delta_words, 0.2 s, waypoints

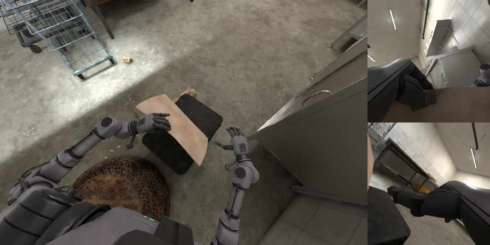R 261 685 188, -7 75 66, -8 -66 75, 35, tips 99 30 87, 24 81 125, 5 80 125, -13 77 121, -31 61 110. L -75 550 185, 88 48 1, -47 86 -22, 0, tips 15 -35 125, 21 -50 125, 5 -49 126, -11 -48 122, -36 -83 111. Base. Head 20 69. Camera 1118, 0 93 36, 100 0 0

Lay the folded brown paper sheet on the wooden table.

R right 0 open 1t500500500i500500500m500501500r500501500l500501500 L right 9 up 35 away 32 tipaway 1 tipleft 1t505463482i499519491m500511493r500501500l499496499 B500500500 E500500
